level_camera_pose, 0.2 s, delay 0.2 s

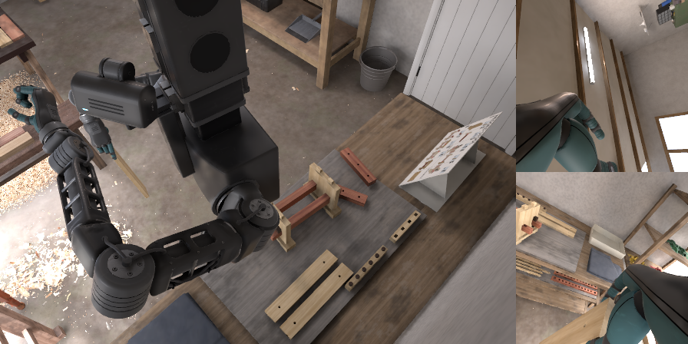R -615 1137 892, -1 100 0, 44 1 -90, 34, tips 15 14 124, 15 81 125, 6 45 62, -10 43 55. L -625 657 677, -96 0 27, -24 47 -85, 22, tips 16 -21 124, 15 -72 125, 7 -43 74, -10 -40 66. Base. Camera 2323, -5 83 56, 100 6 0
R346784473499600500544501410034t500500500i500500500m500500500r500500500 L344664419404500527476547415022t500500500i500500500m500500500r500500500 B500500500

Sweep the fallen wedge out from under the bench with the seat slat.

R346784473500600501544501410019t502521497i502479497 B529506449
